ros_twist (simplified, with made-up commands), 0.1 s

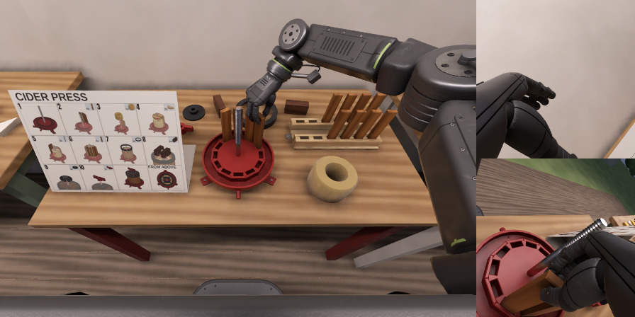R 548 -60 185, -2 0 -100, -53 85 1, 8, tips 12 28 105, 20 49 106, 5 49 106, -8 36 47, -18 35 43. L 450 404 419, 55 -27 -79, -71 34 -62, 81, tips 13 10 103, 18 -89 104, 3 -90 105, -11 -90 102, -24 -88 86. Base. Head 0 54. Camera 126 2 586, 58 0 -82, 0 -100 0

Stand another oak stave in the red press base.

right_twist: {linear: {x: -0.001, y: -0.001, z: -0.006}, angular: {x: 0.00, y: 0.00, z: 0.00}}
right_gripper: {position: 0.010}
right_thumb: {thumb_x: -0.001, thumb_y: -0.015, thumb_z: 0.002}
right_index: {index_x: -0.003, index_y: 0.017, index_z: 0.002}
right_middle: {middle_x: 0.001, middle_y: 0.017, middle_z: 0.002}
right_ring: {ring_x: 0.000, ring_y: 0.000, ring_z: 0.000}
right_little: {little_x: 0.000, little_y: 0.000, little_z: 0.000}
left_twist: {linear: {x: 0.000, y: 0.000, z: 0.000}, angular: {x: 0.00, y: 0.00, z: 0.00}}
left_gripper: {position: 0.081}
left_thumb: {thumb_x: 0.000, thumb_y: 0.000, thumb_z: 0.000}
left_index: {index_x: 0.000, index_y: 0.000, index_z: 0.000}
left_middle: {middle_x: 0.000, middle_y: 0.000, middle_z: 0.000}
left_ring: {ring_x: 0.000, ring_y: 0.000, ring_z: 0.000}
left_little: {little_x: 0.000, little_y: 0.000, little_z: 0.000}
cmd_vel: {linear: {x: 0.000, y: 0.000}, angular: {z: 0.00}}
head: {pan: 0.00, tilt: 0.00}
